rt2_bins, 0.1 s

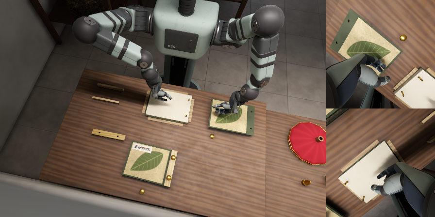R 336 -10 82, -1 80 -59, 0 -59 -80, 11, tips 13 22 104, 13 56 105, 6 36 61, -8 33 55. L 335 228 80, 0 -82 -58, 1 -58 82, 22, tips 13 -22 105, 20 -57 106, 5 -57 105, -8 -34 54. Base. Camera 802 45 1020, -40 -6 -91, -21 98 2

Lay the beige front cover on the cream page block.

0 128 146 128 128 128 128 218 128 128 128 128 128 128 128 128 128 128 128 129 128 146 128 128 127 128 185 128 128 128 128 128 128 128 128 128 128 128 128 128 128 128
